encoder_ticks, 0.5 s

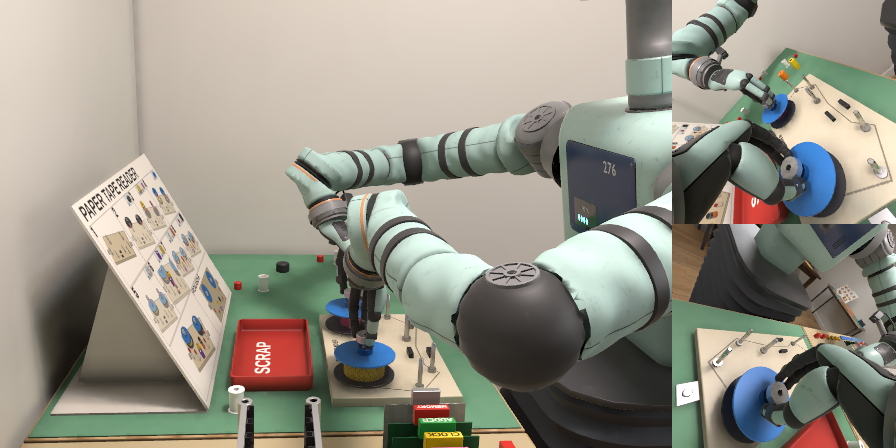R joints 57 63 -47 107 142 -99 -45, 410 -186 76, 1 1 -100, -56 83 0, 28, tips 13 19 104, 18 59 105, 3 60 105. L joints 74 44 -66 114 94 -66 17, 411 -15 77, 0 1 -100, -11 99 1, 26, tips 13 -20 104, 18 -59 105, 4 -59 105. Torso joints 204. Base. Camera 530 802 438, -9 -97 -25, -100 8 3
2694,2768,1517,3261,3660,924,1533,28,13,19,104,18,59,105,3,60,105,2895,2548,1295,3347,3112,1300,2247,26,13,-20,104,18,-59,105,4,-59,105,204,0,0,2048

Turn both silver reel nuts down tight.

2678,2789,1528,3288,3621,987,1586,3,17,55,90,17,35,97,4,47,101,2933,2445,1222,3475,2869,809,3390,21,13,-24,105,18,-56,106,4,-55,105,204,0,0,2048
